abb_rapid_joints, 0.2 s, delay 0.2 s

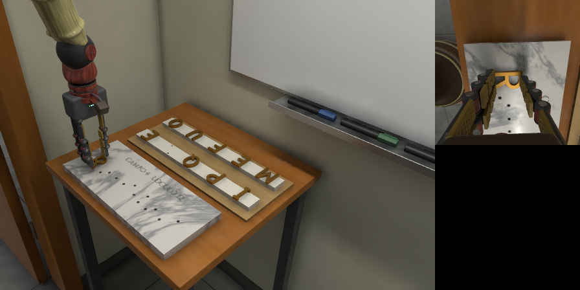R joints -8 43 23 95 -1 20 -66, 579 79 54, -1 -1 -100, 97 -25 -1, 38. Torso joints 318. Camera 16 -576 633, 73 38 -56, 48 -88 2
MoveAbsJ [-8.2,42.7,22.5,95.0,-0.7,20.0,-66.4], vmax, fine, tool0;
g_MoveTo 38.3;
Set_torso [317.8];

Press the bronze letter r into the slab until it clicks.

MoveAbsJ [-8.2,43.3,22.6,94.5,-0.7,19.8,-66.4], vmax, fine, tool0;
